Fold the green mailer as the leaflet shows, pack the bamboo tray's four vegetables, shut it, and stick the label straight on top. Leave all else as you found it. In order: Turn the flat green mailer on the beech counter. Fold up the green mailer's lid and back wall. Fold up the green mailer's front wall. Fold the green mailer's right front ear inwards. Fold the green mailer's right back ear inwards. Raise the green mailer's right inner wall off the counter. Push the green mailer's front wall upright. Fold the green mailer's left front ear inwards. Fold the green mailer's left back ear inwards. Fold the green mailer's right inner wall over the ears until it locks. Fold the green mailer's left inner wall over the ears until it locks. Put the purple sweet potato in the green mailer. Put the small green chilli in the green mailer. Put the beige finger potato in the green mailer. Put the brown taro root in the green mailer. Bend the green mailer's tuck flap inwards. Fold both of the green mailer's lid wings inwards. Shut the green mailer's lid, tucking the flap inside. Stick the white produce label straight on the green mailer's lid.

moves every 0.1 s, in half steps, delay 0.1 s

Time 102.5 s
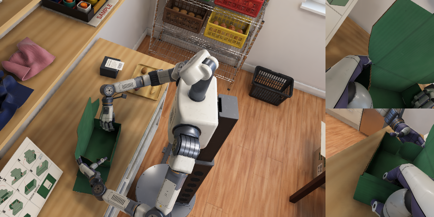C552 R488872488528594482483487402009t518537621i522560624m504561624r488563621l473563609e546833560 L466863435514515598599493487096t517532611i523382618m504390625r487384618l468387596e553832350

Rt499507499i499496499m500499500 L495498497501500498500t498503497i500496498m500496498r500496498l500497497
Rt499504499i500497499m500500501 L489486487500500492500t497504496i500493495m500493496r500493495l500494495
Rt499502500i499499500m500501501r499500500 L481482470498500491500t496504496i499488489m500482486r501487489l499487485
Rt499502499i499500500m500501500r500501500 L479484453497500495500t499502498i499489489m500485487l500489488
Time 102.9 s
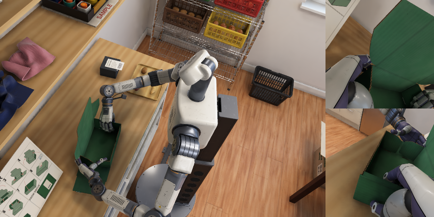C552 R488873487528594482483487402012t517534622i521561624m504562625r488563621l473562609e546834560 L465861433515516598598488487096t515536607i522376613m504381620r487377613l468380590e551829347

Rt498501500m500501500l499500500 L481488433494502498500i499494493m500491490r501495494l501494492
Rt499500500i500500501 L483488417489502501500m500495495r500496495l502499499
Ri501500500m500501500 L484488407487502503500r500498497
Rt499502500i501499500m500499500 L487488411487502503500e500456463
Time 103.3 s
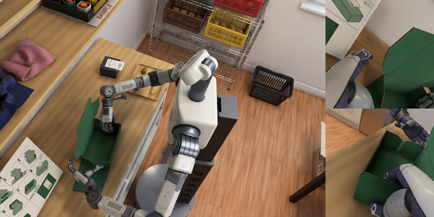C552 R488874487528594482483487402016t517532623i521562625m504564625r488564621l472563609e546834559 L462858418516522596598487487096t515537606i522370606m504370609r488370605l469374582e551823341

Rr500501500 L492492444491502502500
Li500501501
Rt500502500
L499502502
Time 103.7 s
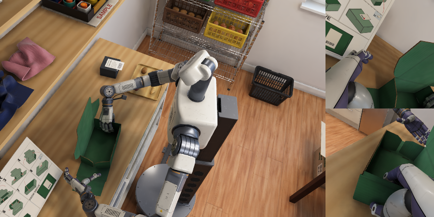C552 R488874487528594482482487402016t516532623i521562625m504563625r488565621l472563609e546834560 L461857410516526595598488486096t515537606i521370607m504369608r488369604l469375583e551819337

hold
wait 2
L502502501
hold
hold
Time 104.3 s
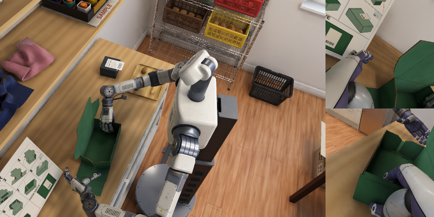C552 R488874487527595482483487402016t516532624i521562625m504563625r488565621l472563609e546834560 L461858411516525595598488486096t515537606i521371607m504369608r488369604l469375583e551819337

Rl501500500
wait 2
R500506500503498497500t502514495i499493498m500497499r500499500 L500494485486502505500
R500508500507496496500t504528488i499486495m500493498r500497499l499500500 L500484463468508510500
R501512498510496494500t505539478i499479491m500490496r500496499l500498499 L501480449463516523500
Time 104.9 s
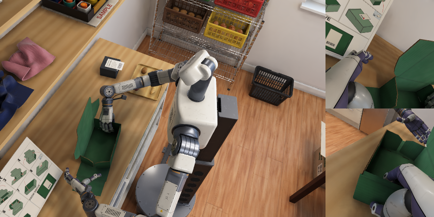C552 R488874487528595485484489402010t517536622i521560624m504561624r488564621l473563609e545834559 L461857408517534592598489486096t515537606i521371607m504369608r488369604l469375583e551815335

R501518498506498493500t505535480r500496499l500497499 L503484449472526536500
R500522500502500492500t504531482i499479491m501491497 L507492460484534545500
R501528502499500489500i498478490r500498500 L505496466493536548500
R501532502498500485500r500498500 L505500472498538547500
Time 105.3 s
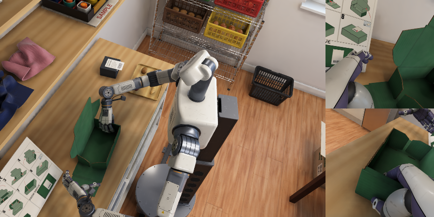C552 R487875487528595487485491402003t520541621i526558624m505558624r488560620l472560608e544833558 L463855398522553582593513466096t515537606i521371607m504369608r488369604l469375583e551813334

R503536503498500483500t501531482i494481492m500492496r500498500 L505500472498538545500
R501538504499502479500i499480491r500498500 L503500472498538547500e476516518
R501538504498504477500 L501502471498538545500e473510517
R501538504498504477500r500498500 L497502479499530535500
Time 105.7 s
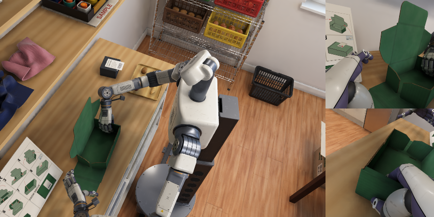C552 R488875486531594487486491401002t519541621i516558624m504558624r488558620l471560608e542833557 L466854392524561575573539445096t515537606i521371607m504369608r488369604l469375583e547817338

L494504490499516518500
R502538509 L492504500
Rr500497499
hold
hold
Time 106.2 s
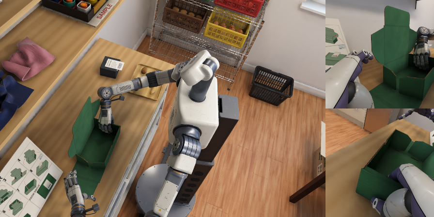C552 R488875486531594487486491401002t519541621i516558624m504558624r488557620l471560608e542833557 L466855391524564573566545440096t515537606i521371607m504369608r488369604l469375583e545818339

hold
L491504504
L489504503
L486504505
L489504503
hold
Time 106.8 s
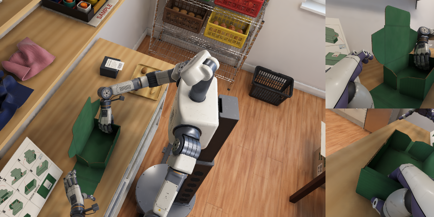C552 R488875486531594487486491401002t519541621i516559624m504558624r488557620l471560608e542833557 L465855391524564573566545440096t515537606i521371607m504369608r488369604l469375583e544818340

hold
R502538509498504477500
R502538509499504475500
R502538509499504475500
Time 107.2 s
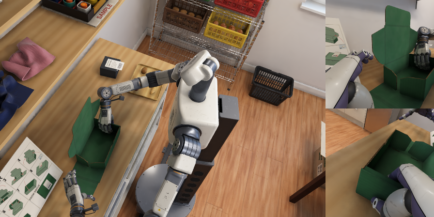C552 R488875486532594487486491401002t519541621i516559624m504558624r488557620l471560608e542833557 L465855391524564573566545440096t515537606i521371607m504369608r488369604l469375583e544818340

hold
hold
R500536508499504473500
R500536508498504470500
hold
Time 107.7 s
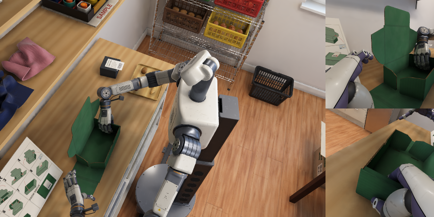C552 R488875486533593487486491401002t519541621i516559624m504558624r488556620l471560608e541833556 L465855391524564573566545440096t515537606i521371607m504369608r488369604l469375583e544818340

hold
hold
R503534513493508480500t501528485i503481493m500493497
R505530514489508487500t500521490i504485495m500495498r500499500
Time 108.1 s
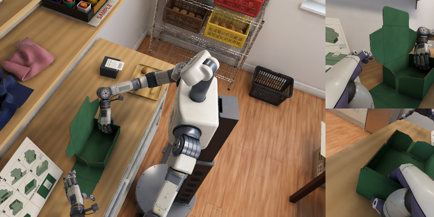C552 R487875486533593486485491402002t519541621i517559624m504558624r488556620l471560608e542833556 L465855391524564573566545440096t515537606i521371607m504369608r488369604l469375583e544818339

R505524512490508491500t499514494i504489496m500497499l501501501
R506518510496506493500t498507498i503492498m501499500r500500501
R506510508501504498500t497504499i500494498m501499500
R507504506502502501500t497501500i500495499m500499500l501499500
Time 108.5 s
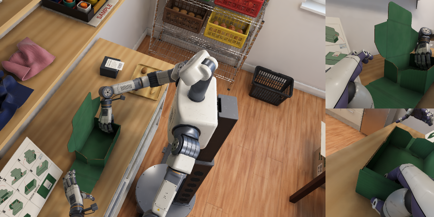C552 R487875487529594482483487402005t519540622i521560625m504559624r487558622l472561609e545834558 L464855391524564573566545440096t515537606i521371607m504369608r488369604l469375583e544818339

R507502504501502504500t497500500i500496499m499500500
R506500502500500508500t497500500i500498499m500501500
Rt498501500i500497499m500499500r500499500
R502500501m500499500
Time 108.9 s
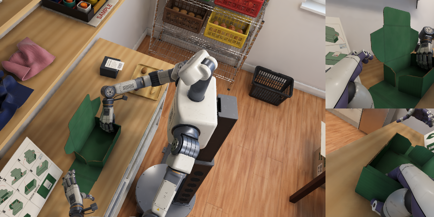C552 R488875487524596483484487402007t517537623i521560625m504559624r488557622l472560609e548834560 L464855391524564573566544439096t515537606i521371607m504369608r488369604l469375583e544818339

R500500500i500498500
hold
Rt500502500
hold
Ri500497499
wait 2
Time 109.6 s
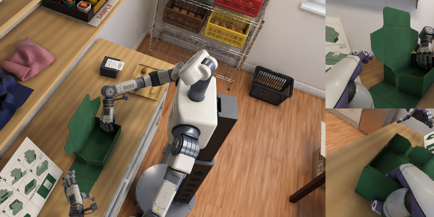C552 R488874487524595483484487402007t518537624i521559625m504558624r488556622l473560609e548834560 L464855391524564573566544439096t515537606i521371607m504369608r488369604l469375583e544818339

hold
hold
R502502501
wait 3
R499502502499500496500t501512495i500493498m500497499r500498499l500499500
R499504502499500489500t503526488i499485495m501493498r500497499
R498510501499500489500t505537478i499478491m501490496r501495498l500498499
R498516499500500492500i499477489m501490495l500498499
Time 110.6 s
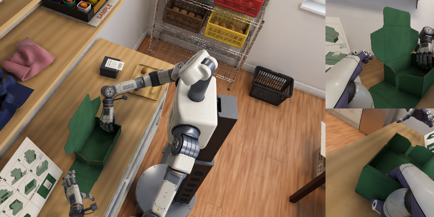C552 R489875487528594482483487402003t518540623i521559625m504557624r487555621l472559609e546834559 L464855391524564573566544439096t515537606i521371607m504369608r488369604l469375583e544818339

R500522500500500494500t504537477i497476489m500490495
R502528501498500491500
R499532502499502487500t502535479
R499536502498502483500
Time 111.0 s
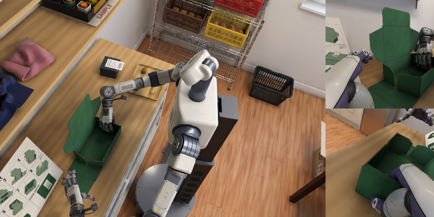C552 R488875487529594482484486402002t520541622i521559625m503556624r488554621l472557608e545834558 L465855391524564573566545439096t515537606i521371607m504369608r488369604l469375583e544818340

R499536502499502481500
R501536504499502479500
R501536504
hold
